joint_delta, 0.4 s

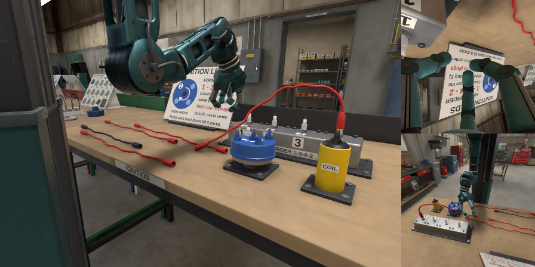R joints -25 -7 125 -8 -86 -88, 388 212 148, 20 67 -71, -60 66 45, 24, tips 0 -37 152, 10 6 153, -11 6 152. Torso joints 819. Base. Camera 3 -427 234, 42 87 -25, 90 -43 0

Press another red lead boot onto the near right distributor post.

R389452514443541219501t500500500i500500500m500500500
